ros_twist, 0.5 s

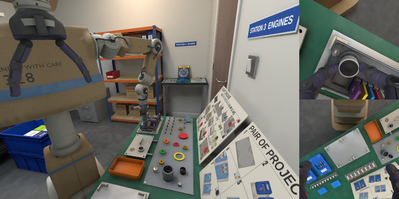R 284 10 1228, 0 0 -100, 0 100 0, 126, tips 0 -74 146, 0 74 147. L 22 457 824, -1 1 -100, -89 47 1, 31, tips 0 24 146, 0 -24 146. Base. Camera 674 -28 1287, -72 60 -34, 66 75 -7

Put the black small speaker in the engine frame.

right_twist: {linear: {x: 0.000, y: 0.000, z: 0.000}, angular: {x: 0.00, y: 0.00, z: 0.00}}
right_gripper: {position: 0.126}
right_thumb: {thumb_x: 0.000, thumb_y: 0.000, thumb_z: 0.000}
right_index: {index_x: 0.000, index_y: 0.000, index_z: 0.000}
left_twist: {linear: {x: 0.000, y: 0.000, z: -0.009}, angular: {x: 0.00, y: 0.00, z: 0.02}}
left_gripper: {position: 0.016}
left_thumb: {thumb_x: 0.000, thumb_y: 0.000, thumb_z: 0.000}
left_index: {index_x: 0.000, index_y: 0.000, index_z: 0.000}
cmd_vel: {linear: {x: 0.000, y: 0.000}, angular: {z: 0.000}}
